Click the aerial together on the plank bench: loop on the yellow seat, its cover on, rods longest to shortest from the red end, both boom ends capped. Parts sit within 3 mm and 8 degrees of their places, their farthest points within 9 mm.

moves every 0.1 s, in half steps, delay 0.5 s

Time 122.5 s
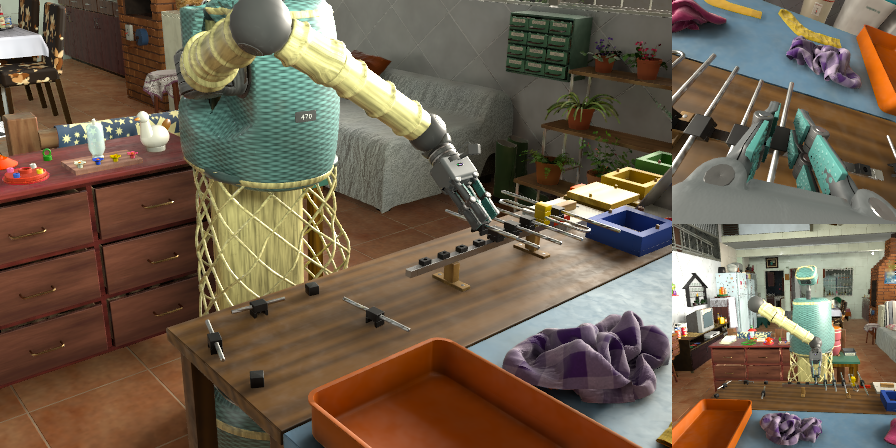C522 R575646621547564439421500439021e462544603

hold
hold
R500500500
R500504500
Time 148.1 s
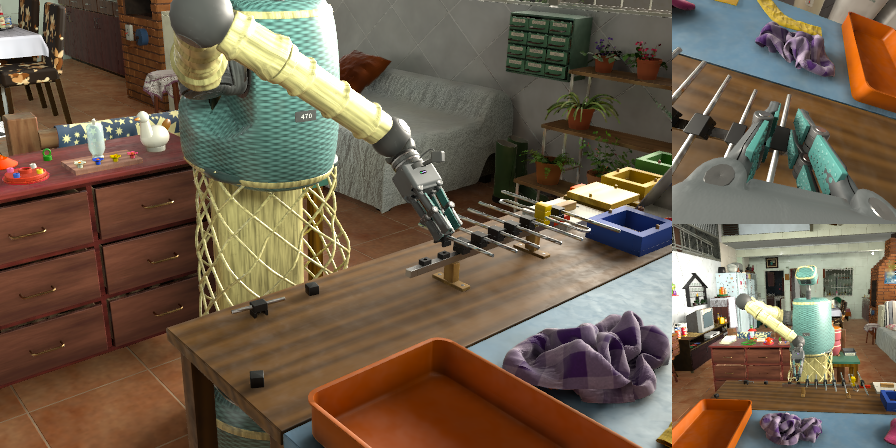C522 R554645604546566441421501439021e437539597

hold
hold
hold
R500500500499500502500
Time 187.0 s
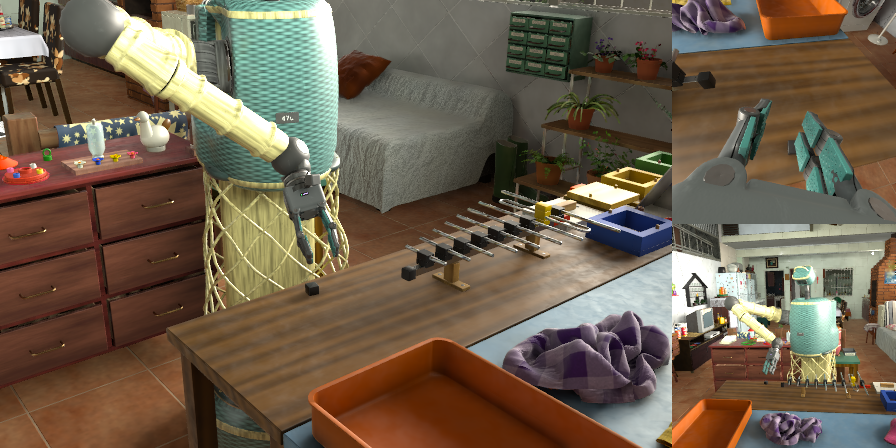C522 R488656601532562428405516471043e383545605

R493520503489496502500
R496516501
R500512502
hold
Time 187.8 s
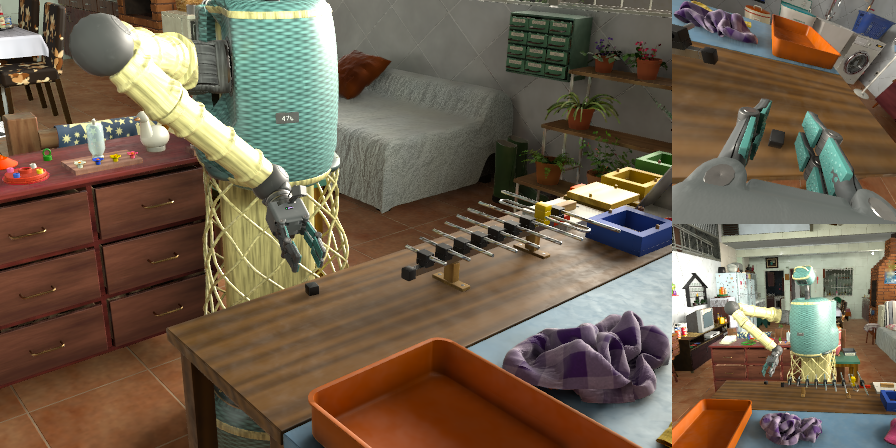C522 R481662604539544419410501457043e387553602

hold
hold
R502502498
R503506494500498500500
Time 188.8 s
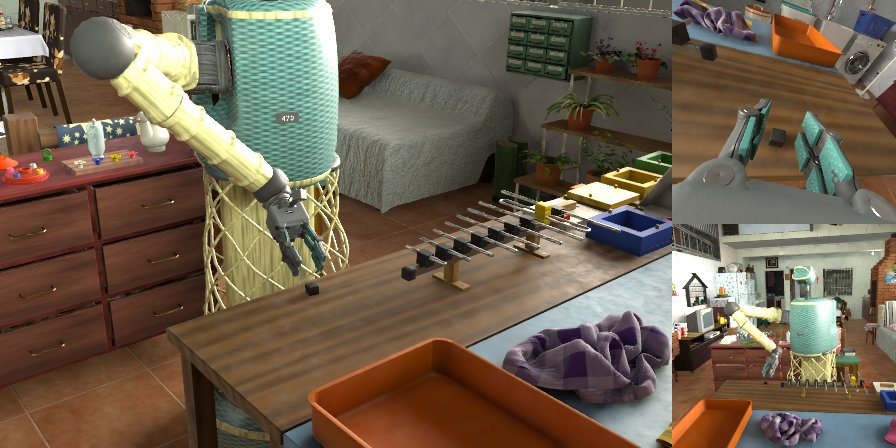C522 R482664603539544419410501456043e387554602

R500516500
R500508500
hold
hold
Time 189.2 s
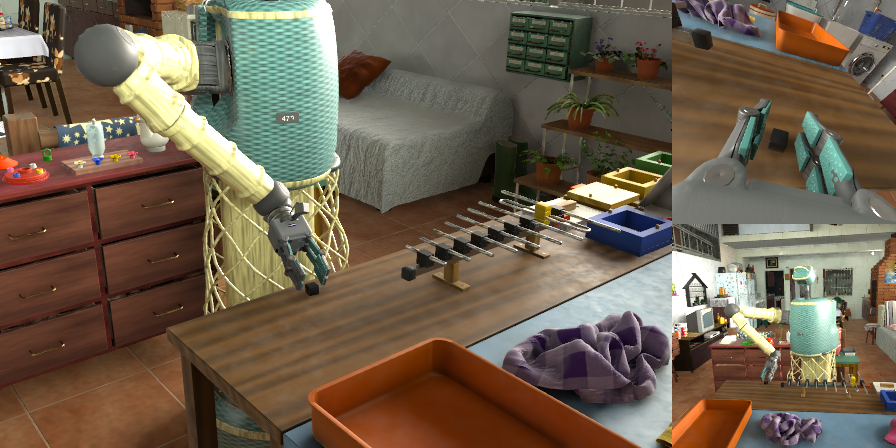C522 R484671599541544420411500454043e389558601

R500504500502500500490
R500504500502500500490
R500504500500500500490
R502504500500500500475
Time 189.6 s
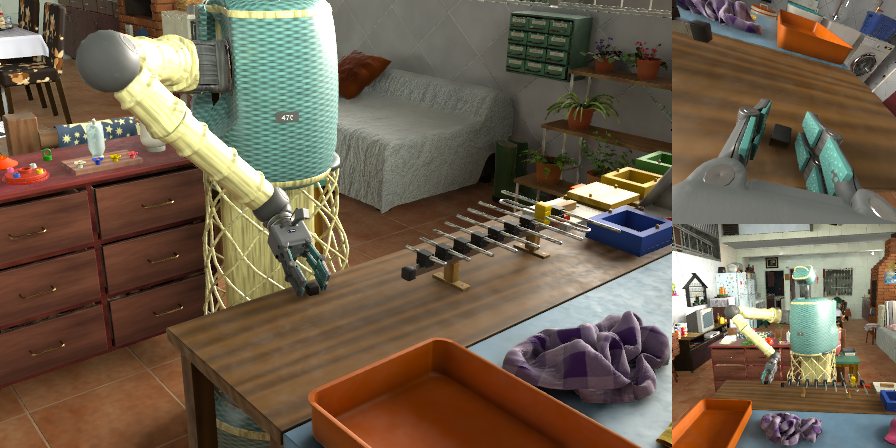C522 R484673599542543420412500453043e390560601

hold
hold
hold
hold
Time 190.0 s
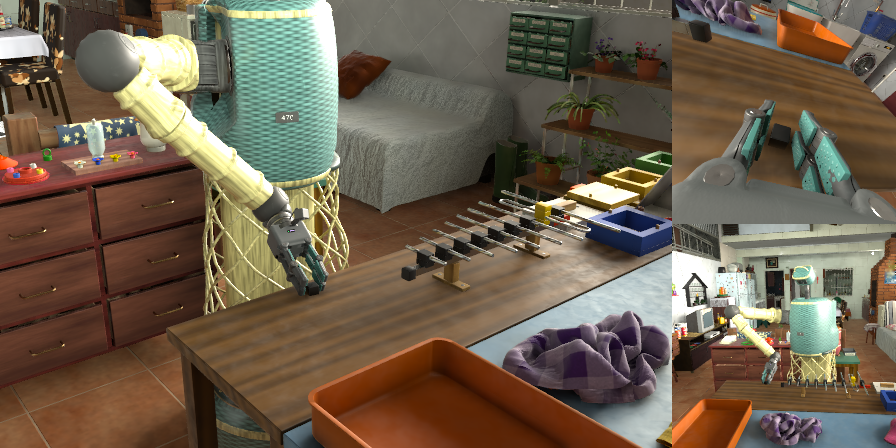C522 R484673599542543420412500453033e389560601

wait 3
R500502500
R500496500
R500486500
R502474498502500502500
R506466499502498502500
R513464496505496507500
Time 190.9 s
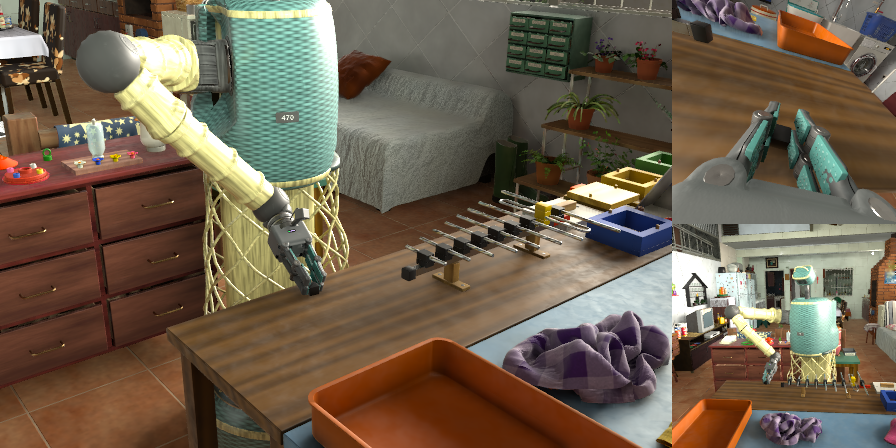C522 R484673599542543420412500453022e390560601

R517462493506494511500e509434518
R526466490509490516500
R535470488512488522500
R539472484514486525500
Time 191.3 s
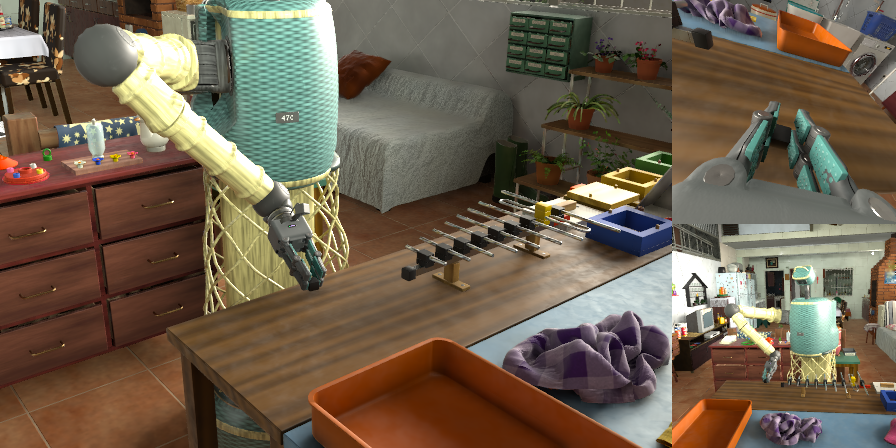C522 R484669598542544421412500453022e389557601

R543474483516484527500
R545474485518482527500
R545476485518482527500
R543478483518484527500e595402559
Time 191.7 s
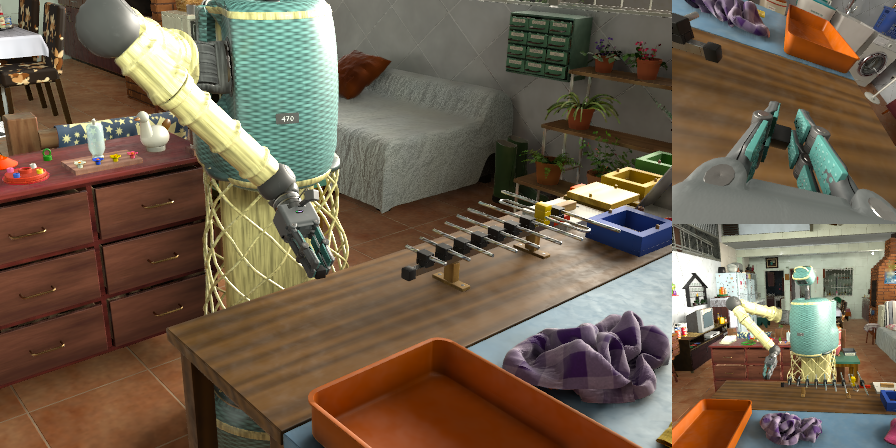C522 R489661597542553426415494448022e390544605

R543478483517484529500e615400573
R543478485517484529500
R541480487516484527500e636422594
R532484489511488520500e612448580
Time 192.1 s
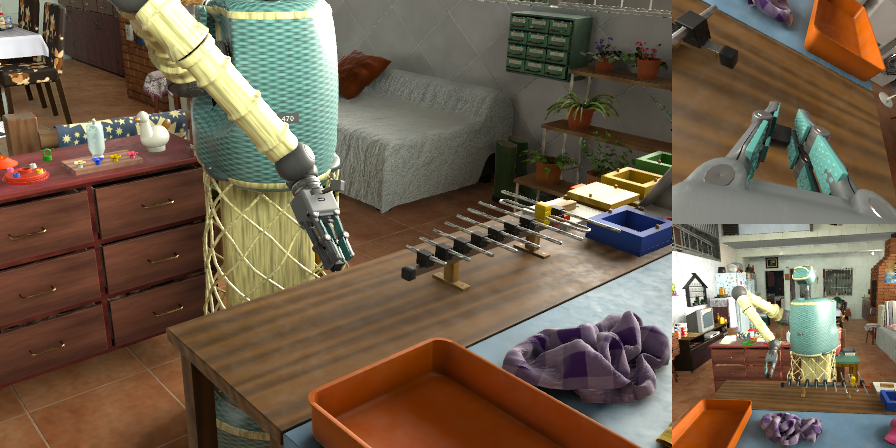C522 R498656593538569438425484436022e401524612

R521490494508492514500e583470559
R513494494505494509500
R509496495507496509500e567484548
R511498498506496511500e572488553
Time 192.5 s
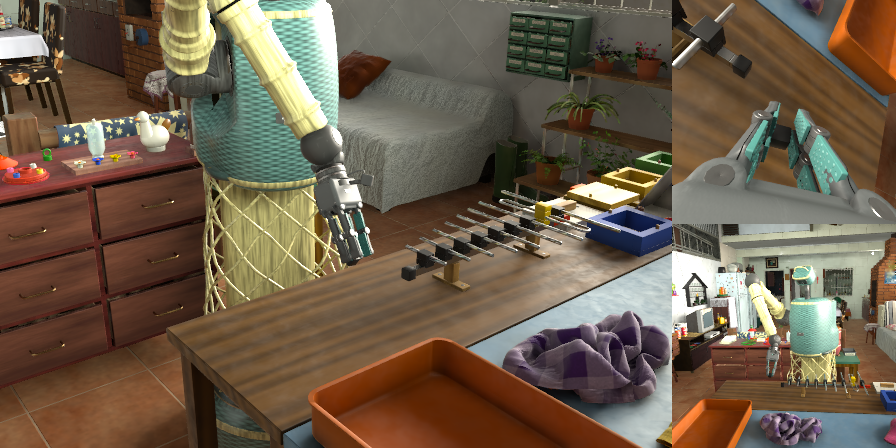C522 R509651589527585454440478423022e432500633

R517492495505494509500e567492550
R524492492503494509500e501506494
R522492492506494511500e419526425
R515494486508492512500e407538413
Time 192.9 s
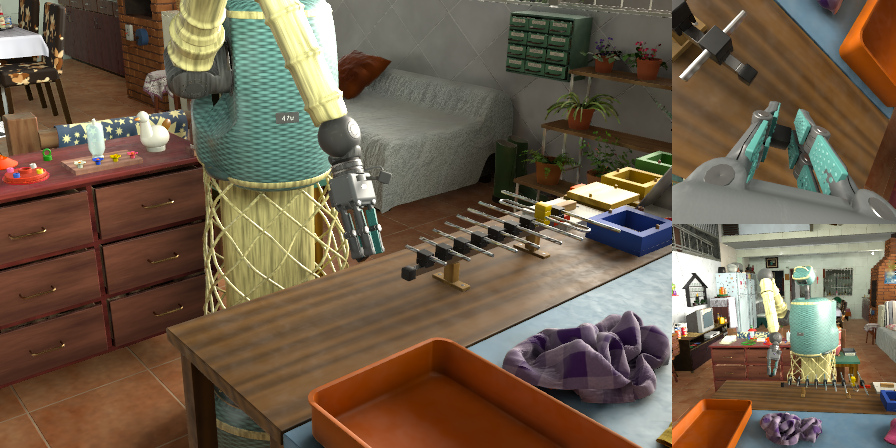C522 R512650588522589460446477419022e448495644

R516492489510492512500e433538432
R530488493511490518500e457544444
R540484489512486524500
R542484483516482527500
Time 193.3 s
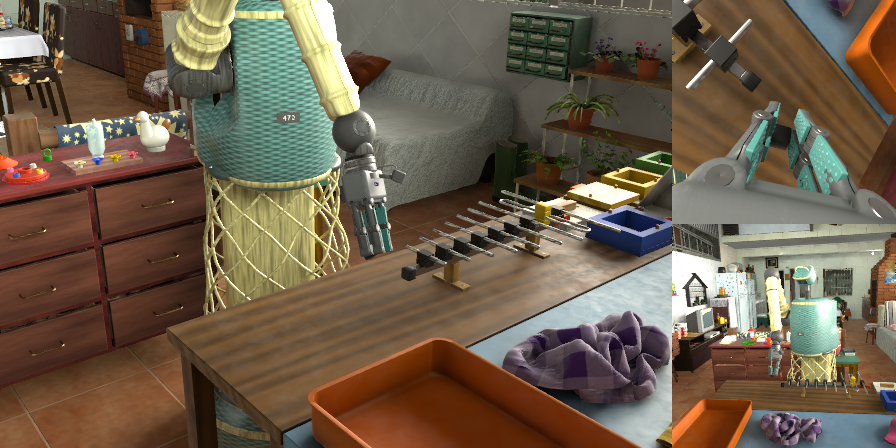C522 R517648586516592464451476416022e448496643

R540484479516482527500
R542486483516484527500
R545486485516484527500
R543488483516482527500
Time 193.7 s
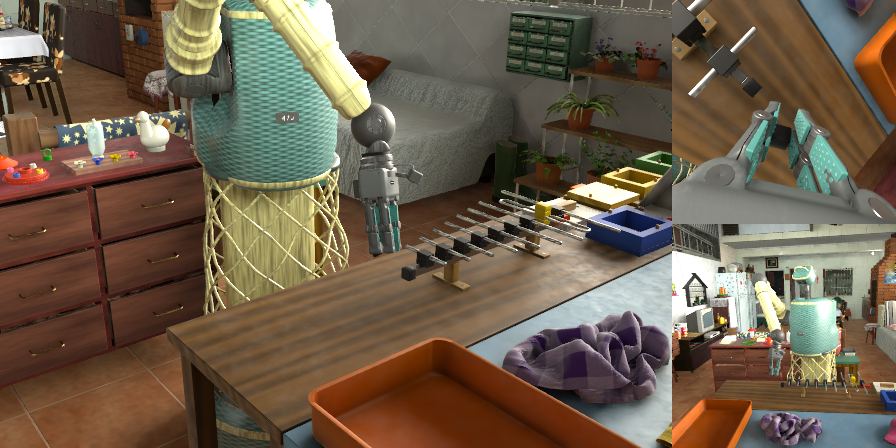C522 R523645584506596473462477410022e438507629

R542490481516482527500
R542490483514484527500
R543490485514484527500
R539490486512486524500e568564504
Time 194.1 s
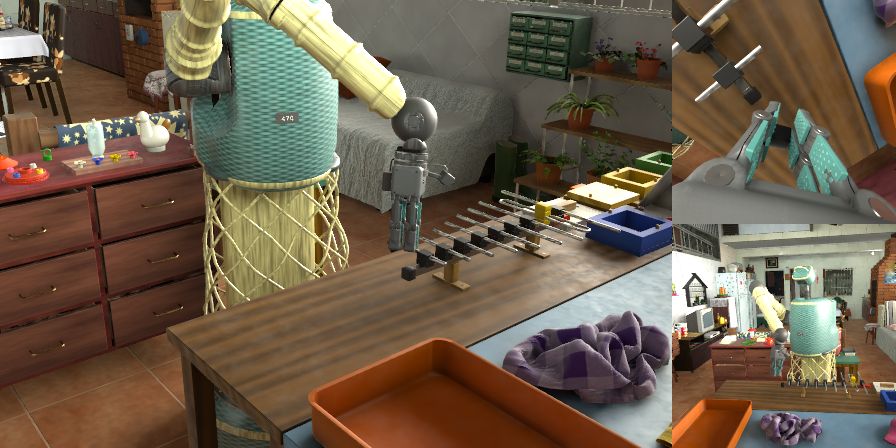C522 R532642580488598485479483404022e444519623

R531492487510486522500
R522494490507490517500
R517496493504494511500
R511498496503496507500
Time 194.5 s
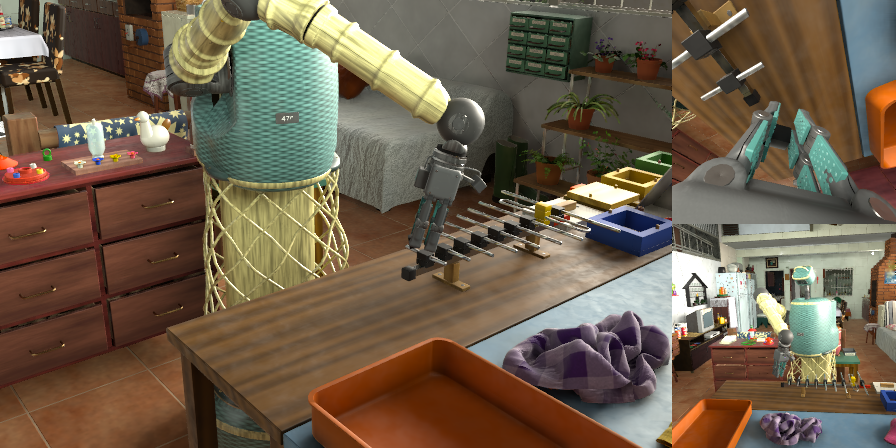C522 R542639576470595495494493400022e459533622

R504498499
R500500498500498502500
hold
hold
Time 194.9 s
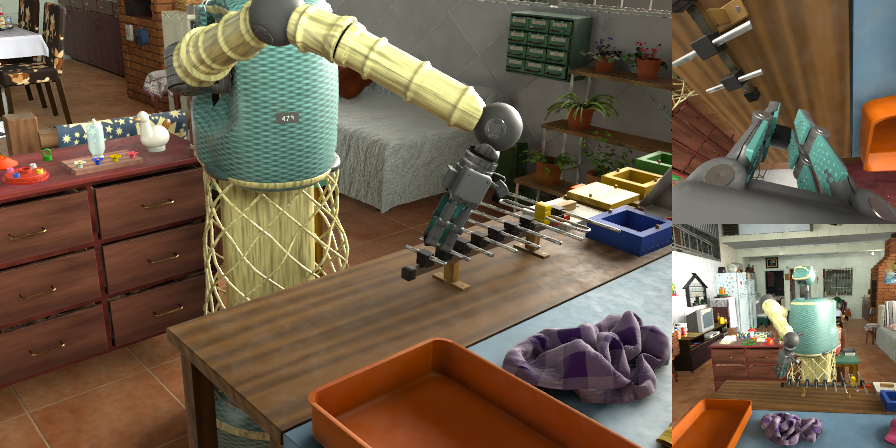C522 R547638573458591499502500400022e470543624

hold
hold
hold
R498500502
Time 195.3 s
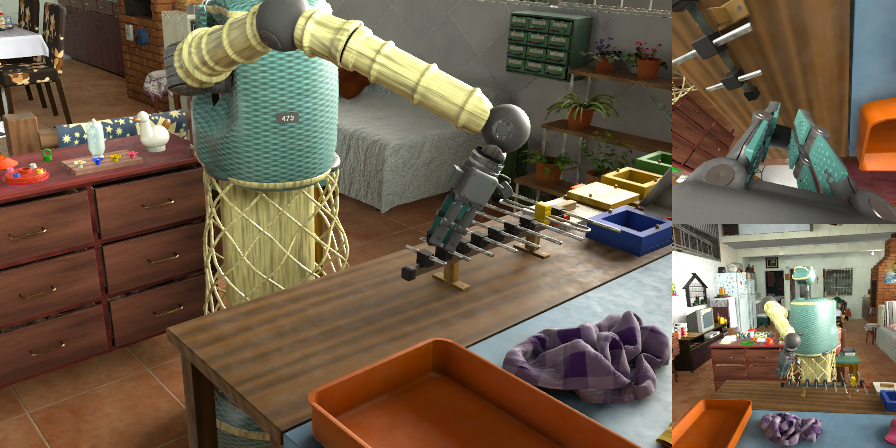C522 R548638573456590499504500400022e472544624

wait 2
R500498500
B500500504
B500500513
B500500526
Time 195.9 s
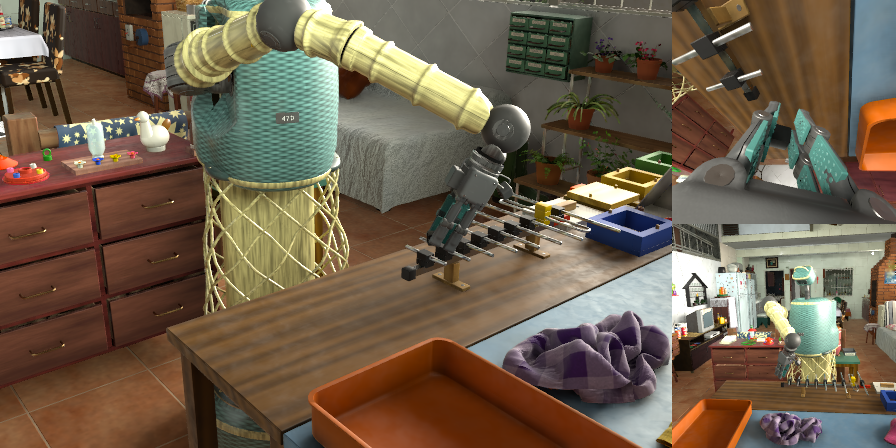C522 R548638573456590499504500400022e472544624

R504500503 B500500538
R505500503 B500500548
B500500557
B500500565
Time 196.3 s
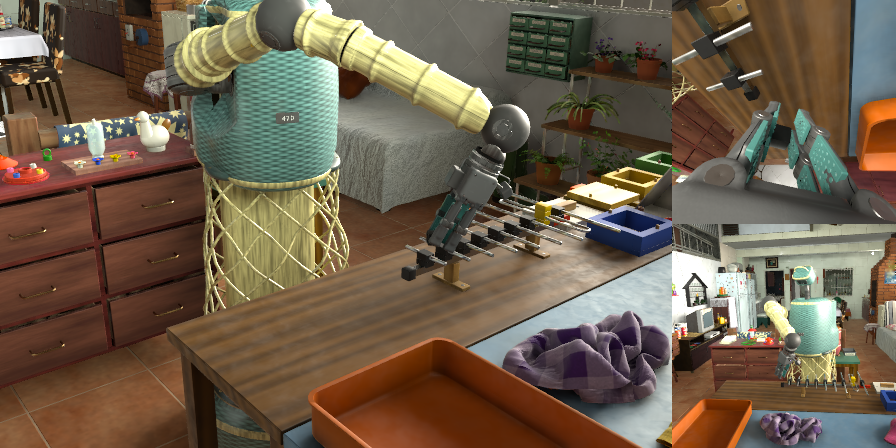C522 R549638574457590498505500400022e474544624

R501500503 B500500571
R503500503 B500500574
B500500576
B500500575
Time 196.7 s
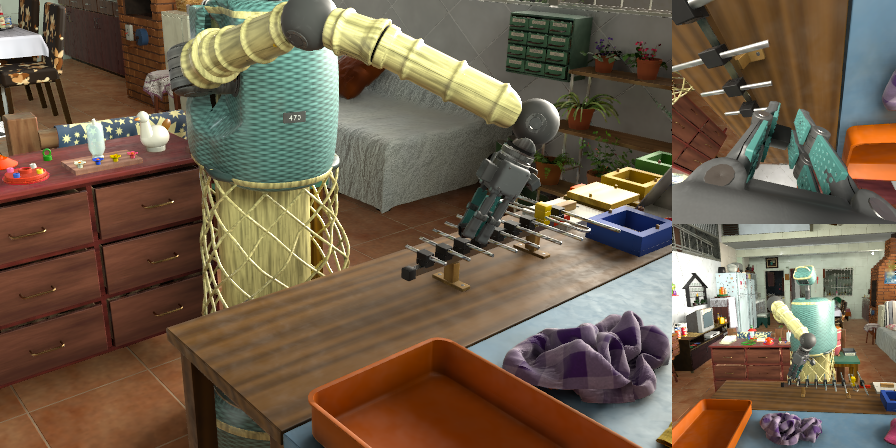C522 R572638588457590493517500401022e493544629

B500500573
B500500568
B500500561
B500500553
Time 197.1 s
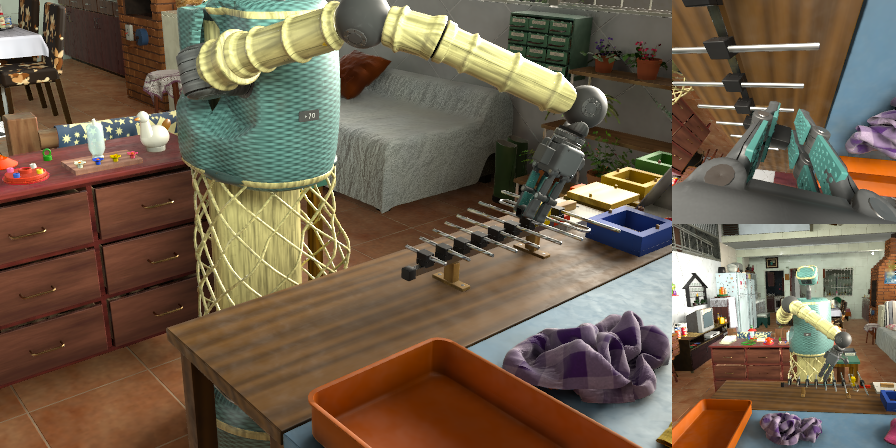C522 R607638618459590484538500408022e522545642

R497500497 B500500543
B500500532
R499498496 B500500520
hold
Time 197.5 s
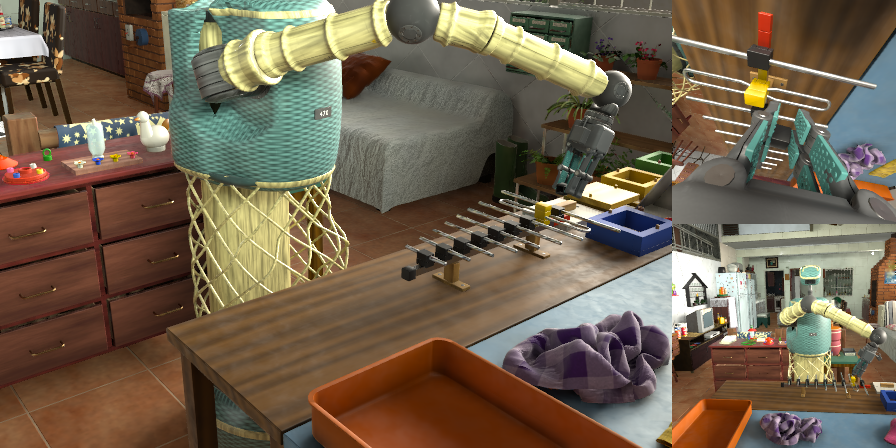C522 R634638656464590475557500418022e545544659

R497500497
R497500497
hold
hold
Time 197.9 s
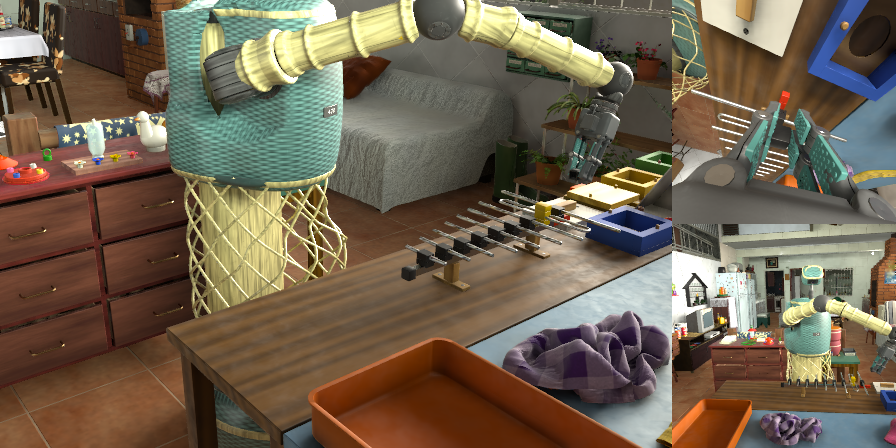C522 R645638678467590471567500426022e555544669

hold
hold
R500502500
R500504500
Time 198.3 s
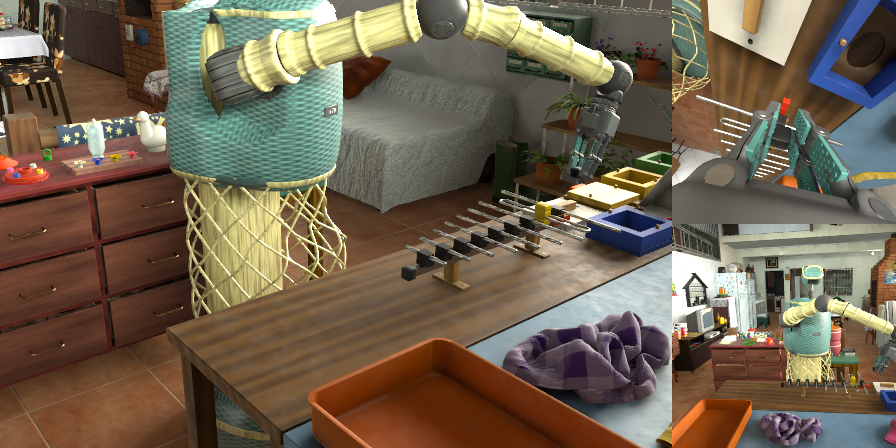C522 R646638678468590471567500426022e554544668

R500512503
R501520504
R501530504
R501536504
R501540507500498500500
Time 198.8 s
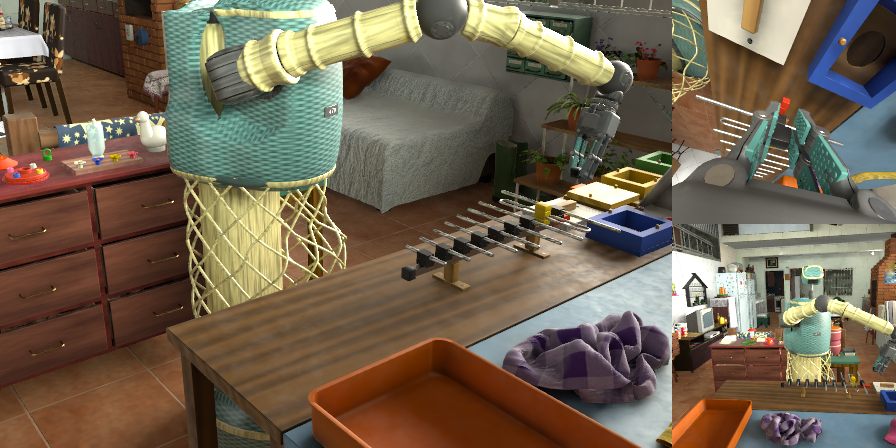C522 R646638678468590471567500426022e554544668

R501540507
R501532504
R501524504
R500514503
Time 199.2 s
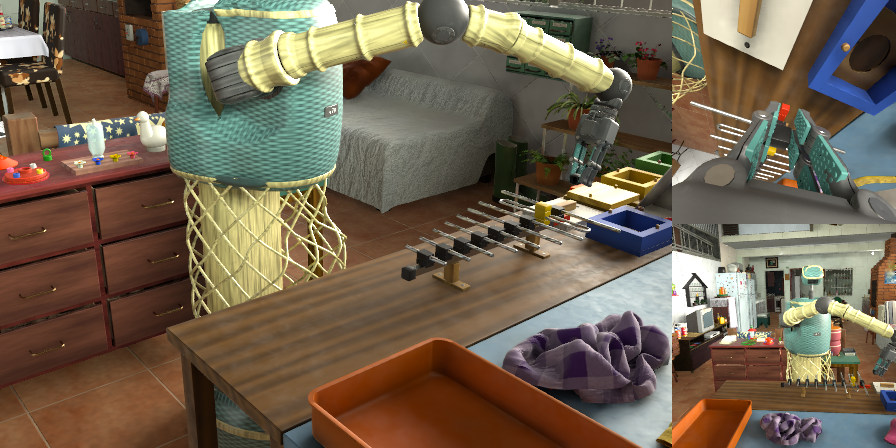C522 R646644679467590471567500426022e556548669

R500506500
hold
R500500500
hold
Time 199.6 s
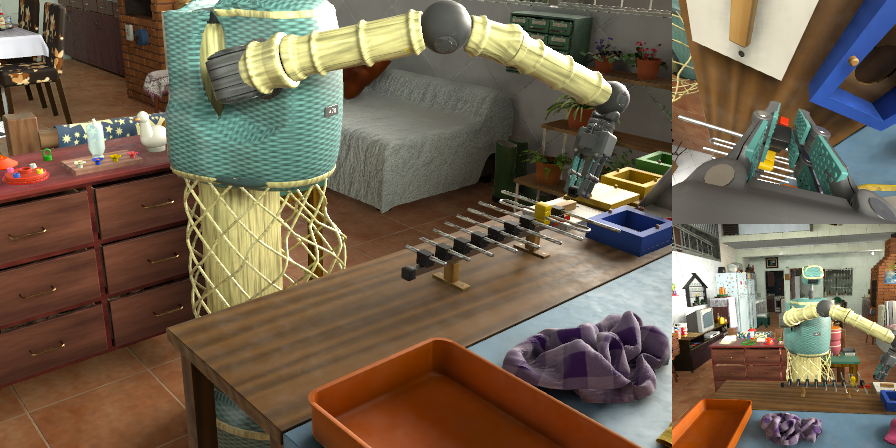C522 R646652680468590471568500427022e557553669

hold
hold
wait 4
R500502500
R500506500
